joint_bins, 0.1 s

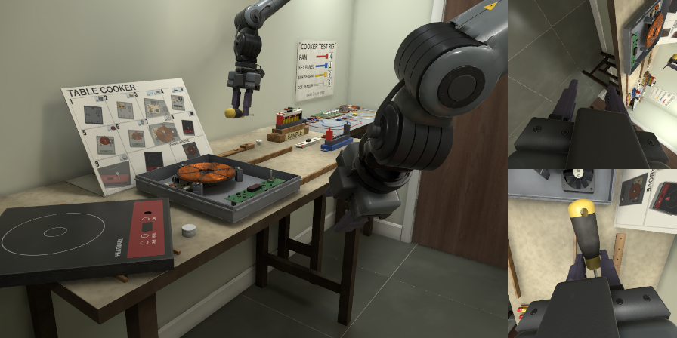R joints 43 78 -78 102 -48 -11 52, 374 -438 971, 14 13 -98, 81 -58 4, 27. L joints 29 67 -67 87 -45 26 102, 360 313 949, 2 -71 -71, 2 -71 71, 48. Torso joints 630. Base. Camera 618 850 1195, -21 -93 -30, -98 22 2

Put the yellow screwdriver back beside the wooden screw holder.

127 131 129 119 127 131 126 0 128 128 128 128 128 128 128 131 128 128 128 128
